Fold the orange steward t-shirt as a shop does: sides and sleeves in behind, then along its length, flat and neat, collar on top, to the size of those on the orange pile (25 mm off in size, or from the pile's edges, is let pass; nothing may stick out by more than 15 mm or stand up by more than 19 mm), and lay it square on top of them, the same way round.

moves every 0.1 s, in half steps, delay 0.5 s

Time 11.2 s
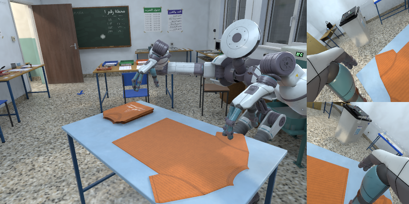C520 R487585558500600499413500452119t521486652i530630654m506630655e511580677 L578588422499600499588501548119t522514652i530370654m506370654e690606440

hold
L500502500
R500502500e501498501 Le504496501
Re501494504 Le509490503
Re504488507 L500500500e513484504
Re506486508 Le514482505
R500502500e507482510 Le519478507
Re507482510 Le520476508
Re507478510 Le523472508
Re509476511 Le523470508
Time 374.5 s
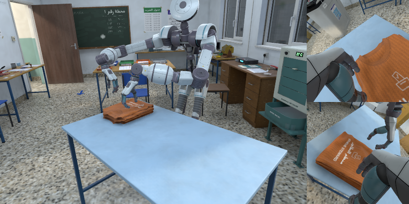C520 R408617666485598515567521429068t521513653i530602654m506602655e414555784 L450629612519597517571475566062t522483653i530401654m506401654e574588614

L483538500
L492532500
L496520501
L500508500
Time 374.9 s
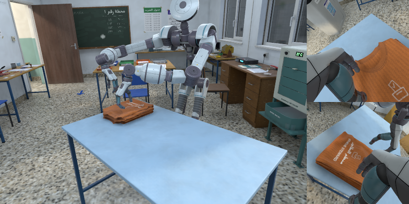C520 R408617666485598515567521429068t521513653i530602654m506602655e414555784 L442631613524595521571468563062t522483653i530401654m506401654e563586618

L500506500
L500504500
L500508500
L500510500
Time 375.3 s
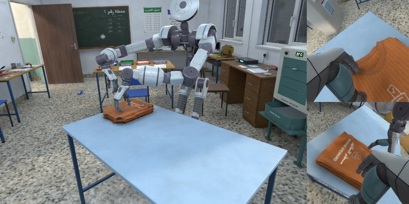C520 R408617666485598515567521429068t521513653i530602654m506602655e414555784 L439637613524595521571468563062t522483653i530401654m506401654e561587620

L501510499
L503510497
L504510496
L506510494
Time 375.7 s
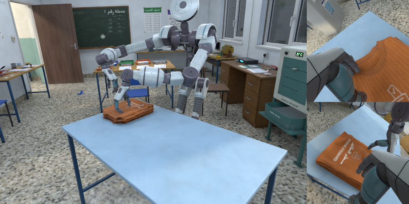C520 R408617666485598515567521429068t521513653i530602654m506602655e414555784 L439638613524595521571469563062t522483653i530401654m506401654e561588620

L507510493
L507508493
L507506493
L507504493
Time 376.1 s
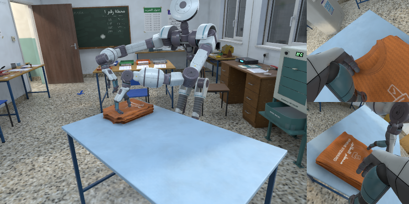C520 R408617666485598515567521429068t521513653i530602654m506602655e414555784 L440640612523595521571469563062t522483653i530401654m506401654e562589621

L508506494
L507504493e508496491
L506502494
L504500496
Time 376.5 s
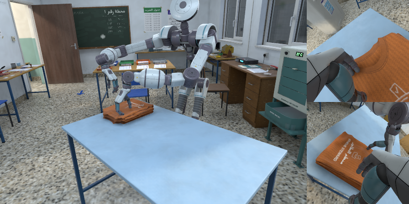C520 R408617666485598515567521429068t521513653i530602654m506602655e414555784 L441642611523595521571469563062t522483653i530401654m506401654e563590620

L503500497
hold
hold
hold
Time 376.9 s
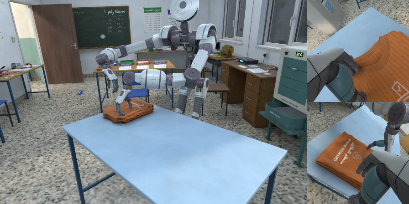C520 R408617666485598515567521429068t521513653i530602654m506602655e414556784 L442642609523595521571469563062t522483653i530401654m506401654e565589619

hold
L500496500
L500490500
L500480500
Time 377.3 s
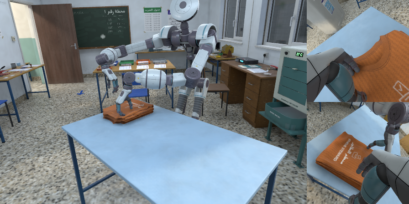C520 R408617666485598515567521429068t521513653i530602654m506602655e414555784 L443642609523595521571469563062t522483653i530401654m506401654e565589619

L499474501
L500470506
L504472513
L512476522
L518482534
L521488539
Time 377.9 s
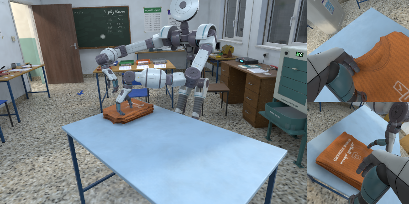C520 R408617666485598515567521429068t521513653i530602654m506602655e414555784 L443639609523595521571469563062t522483653i530401654m506401654e565588618

L522492541
L522500538
L519510535
L518518528
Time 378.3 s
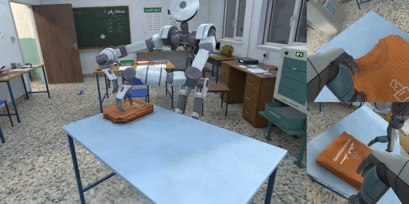C520 R408617666485598515567521429068t521513653i530602654m506602655e414555784 L445634614523595521571469563062t522483653i530401654m506401654e567588617

L515518522e513508501
L510514515
L506508508
L503506503
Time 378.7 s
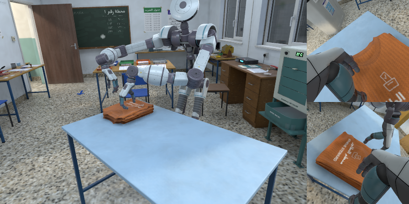C520 R408617666485598515567521429068t521513653i530602654m506602655e414555784 L449634621523595520571469563062t522483653i530401654m506401654e570591618

L501504501
L500506500
L500508500
L501510499
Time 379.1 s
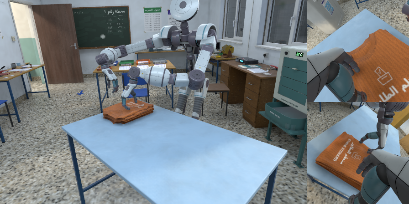C520 R408617666485598515567521429068t521513653i530602654m506602655e414555784 L451637624523595521571469563062t522483653i530401654m506401654e572593618

L503510497
L504512496
L506512494
L507510493
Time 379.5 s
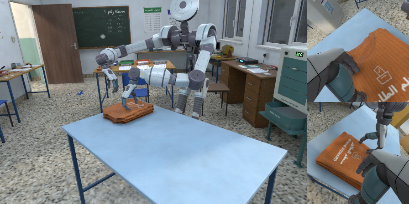C520 R408617666485598515567521429068t521513653i530602654m506602655e414555784 L451638624523595521571469563062t522483653i530401654m506401654e573593618

L508508491
L507506493
L507506493
L507506493
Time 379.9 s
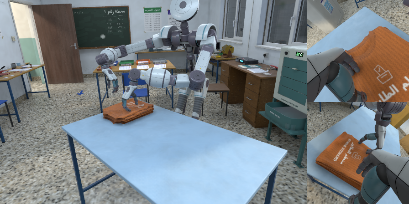C520 R408617666485598515567521429068t521513653i530602654m506602655e414555784 L452640624523595521571469563062t522483653i530401654m506401654e574594618

L507504493
hold
L503500497
hold
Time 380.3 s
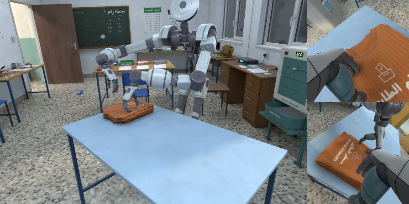C520 R408617666485598515567521429068t521513653i530602654m506602655e414555784 L454642622523595521571469563062t522483653i530401654m506401654e575595618

hold
hold
L500498500
L500492500
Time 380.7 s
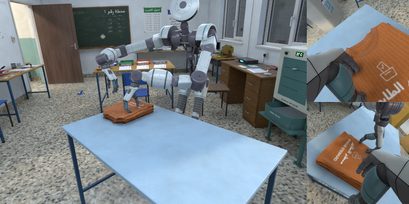C520 R408617666485598515567521429068t521513653i530602654m506602655e414555784 L454642621523595521571469563062t522483653i530401654m506401654e576595618

L500482500
L501474501
L503466503
L506462506
L520462517499500501500
L535464530497500503500e529498487
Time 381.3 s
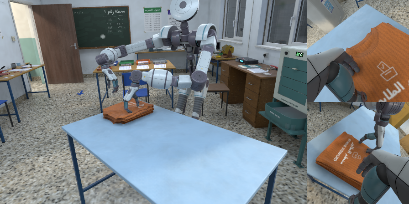C520 R408617666485598515567521429068t521513653i530602654m506602655e414555784 L454641621523595521571469563062t522483653i530401654m506401654e576595617

L548472543497500503500e539504488
L553478548e541508492
L553490548499500501500e542514496
L550496546499500501500
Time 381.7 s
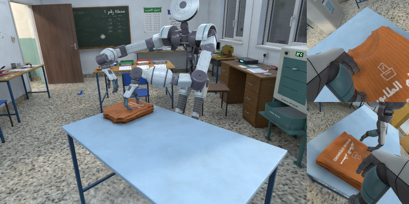C520 R408617666485598515567521429068t521513653i530602654m506602655e414555784 L455634622523595521571469563062t522483653i530401654m506401654e577593616

L549500544499500501500
L550500543499500501500
L552502544497502503500
L552502544
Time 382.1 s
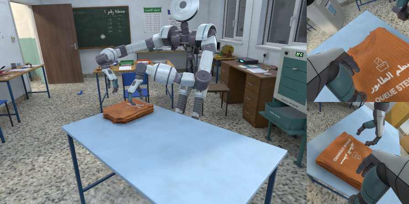C520 R408617666485598515567521429068t521513653i530602654m506602655e414555784 L465629630521596519572472564062t522483653i530401654m506401654e586595614

L549504544499500501500
L546506544499500501500e531512502
L542512540
L536518535
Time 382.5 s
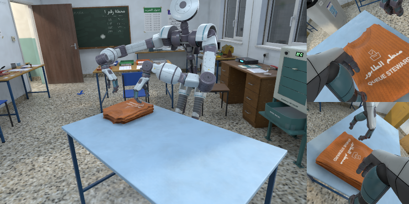C520 R408617666485598515567521429068t521513653i530602654m506602655e414555784 L475629639518597517572475565062t522483653i530401654m506401654e594598614

L527518526500500500500
L520514519
L513510512
L507506507
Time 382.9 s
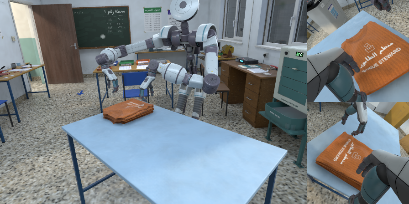C520 R408617666485598515567521429068t521513653i530602654m506602655e414556784 L485630647516598515573478565062t522483653i530401654m506401654e601601615

hold
hold
hold
L499502501
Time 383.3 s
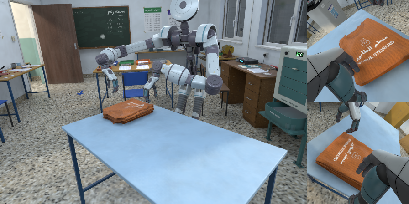C520 R408617666485598515567521429068t521513653i530602654m506602655e414555784 L490633652516598515573479565062t522483653i530401654m506401654e605604617

L499506501
L496512501
L494516500
L496520501
L497522500
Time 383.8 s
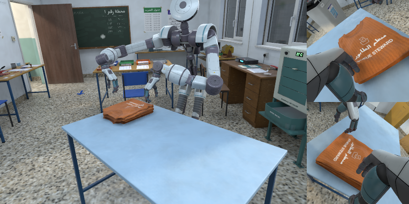C520 R408617666485598515567521429068t521513653i530602654m506602655e414555784 L490634653516598515573478565062t522483653i530401654m506401654e605604617

L499524501
L499524501
L501522501e504502501
L500520500e506500500
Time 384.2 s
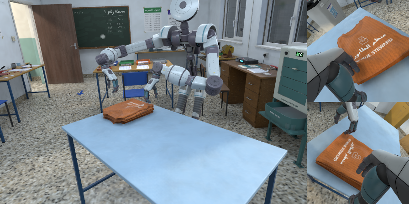C520 R408617666485598515567521429068t521513653i530602654m506602655e414555784 L489637653516598515573478565062t522483653i530401654m506401654e605605618

L500514500499500501500
L500508500
L501504501
L503502503
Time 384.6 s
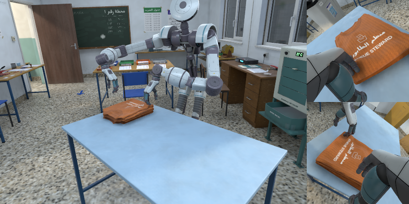C520 R408617666485598515567521429068t521513653i530602654m506602655e414556784 L489641653516598515573478565062t522483653i530401654m506401654e606607619

L504500504
L506500506
L506500506i500500501
L506502506
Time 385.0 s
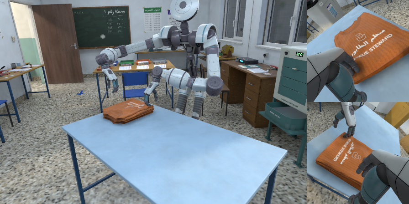C520 R408617666485598515567521429068t521513653i530602654m506602655e414555784 L489643653516598514573479565062t522483653i530401654m506401654e607607619

L506502506
L506502506
L504500504
L503500503i500501499
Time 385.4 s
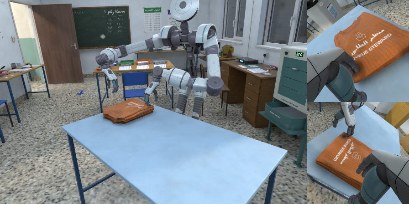C520 R408617666485598515567521429068t521513653i530602654m506602655e414555784 L490643654515598514573479565062t522483653i530401654m506401654e607607619

hold
hold
hold
Li499500500
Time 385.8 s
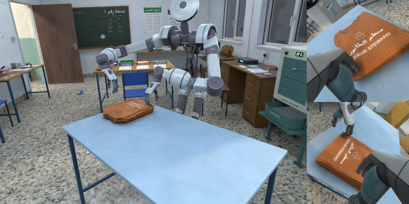C520 R408617666485598515567521429068t521513653i530602654m506602655e414555784 L491644655515598514573479565062t522483653i530401655m506401654e608607619

L500498500
L500492500
L500482500
L500474500
L500470500i501500500
L499468499
L496470499
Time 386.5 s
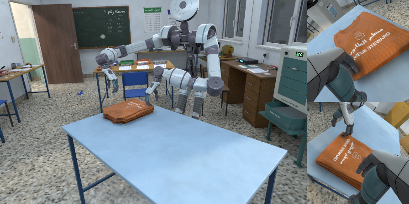C520 R408617666485598515567521429068t521513653i530602654m506602655e414555784 L492643655515598514573479565062t522483653i529401654m506401654e608607619

L493470496501500499500
L489474492
L481474488e474482489
L477480486500500497500
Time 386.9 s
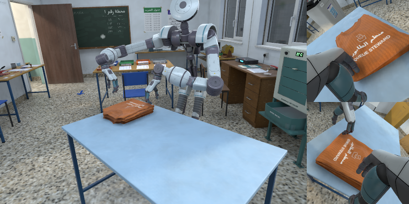C520 R408617666485598515567521429068t521513653i530602654m506602655e414555784 L492638655515598514573479565062t522483653i530401654m506401654e607606618

L476482485
L483490489501500499500
L489494492
hold
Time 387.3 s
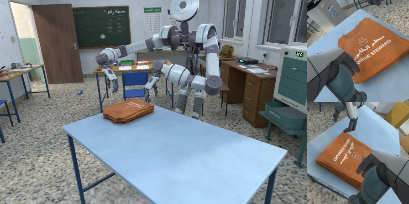C520 R408617666485598515567521429068t521513653i530602654m506602655e414555784 L489632654516598515573478565062t522483653i530401654m506401654e603604617

hold
hold
L496500499
L490500496
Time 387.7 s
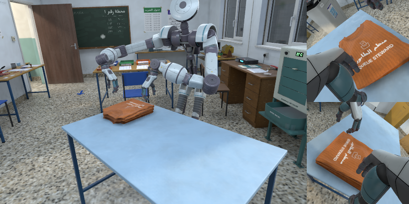C520 R408617666485598515567521429068t521513653i530602654m506602655e414555784 L486630652517597515573477565062t522483653i530401654m506401654e599602616

L479500491499500501500
L467500485497500503500
L456502480496500504500
L449502476494500506500
L444504471494500506500
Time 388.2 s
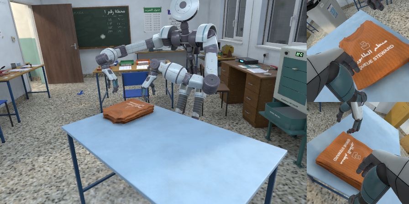C520 R408617666485598515567521429068t521513653i530602654m506602655e414555784 L485629651517597515573477565062t522483653i530401654m506401654e598602616

L443502470496500507500e467488499
L443502470496500507500e469488501
L446504470493500507500e472490501
L447508471493500507500e472494503
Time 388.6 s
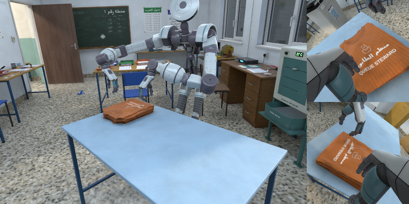C520 R408617666485598515567521429068t521513653i530602654m506602655e414555784 L477630647515598513573480565062t522483653i530401654m506401654e593601616

L447512471494500506500e473496505
L451518470496500507500e476498508
L454526473496500507500e480500509
L463530475
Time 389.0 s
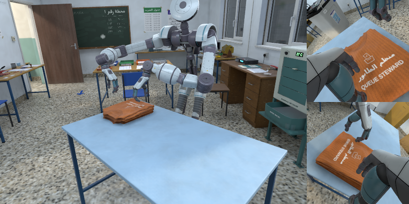C520 R408617666485598515567521429068t521513653i530602654m506602655e414555784 L466630642512599511574484566062t522483653i530401654m506401654e587599617

L470524479496500504500
L480516486
L489510495
L496506499
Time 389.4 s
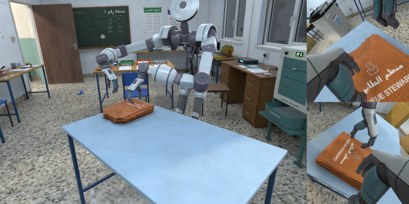C520 R408617666485598515567521429068t521513653i530602654m506602655e414555784 L456633636508599507574489566062t522483653i530401654m506401654e581598618

L500506500
L501512499
L501516499
L500518500
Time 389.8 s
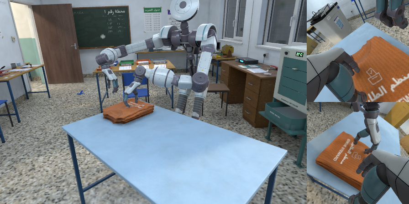C520 R408617666485598515567521429068t521513653i530602654m506602655e414555784 L450637632506600505575492566062t522483653i530401654m506401654e579598619

L500518500
L500518500
L501520501
L500518500
